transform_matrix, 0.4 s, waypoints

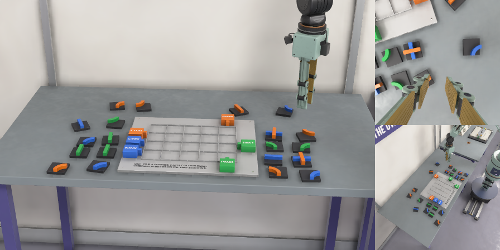R 385 -635 123, 0 0 -100, -44 -90 0, 41. Base. Camera 645 1169 926, 7 -89 -45, -100 -8 0
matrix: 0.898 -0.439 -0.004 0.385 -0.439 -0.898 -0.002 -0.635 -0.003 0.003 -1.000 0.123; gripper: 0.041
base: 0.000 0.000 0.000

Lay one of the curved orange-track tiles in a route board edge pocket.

matrix: 0.822 -0.569 0.002 0.368 -0.569 -0.822 -0.001 -0.595 0.002 0.000 -1.000 0.063; gripper: 0.030
